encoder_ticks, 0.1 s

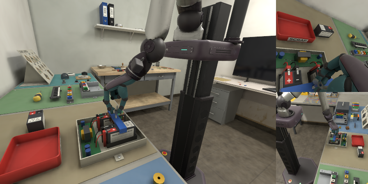R joints -32 57 -3 111 83 -32 -19, 479 124 96, 0 0 -100, 80 -60 0, 9, tips 15 34 124, 24 57 125, 6 59 125, -10 41 60, -21 40 55. Torso joints 904. Base. Camera 595 512 298, -44 -84 -31, -89 45 4
1684,2698,2013,3315,2991,1689,1837,9,15,34,124,24,57,125,6,59,125,-10,41,60,-21,40,55,904,0,0,2048

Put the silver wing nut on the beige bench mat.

1703,2669,1999,3354,2943,1704,1863,0,15,42,122,23,53,124,6,55,124,-10,41,58,-21,40,53,904,0,0,2048
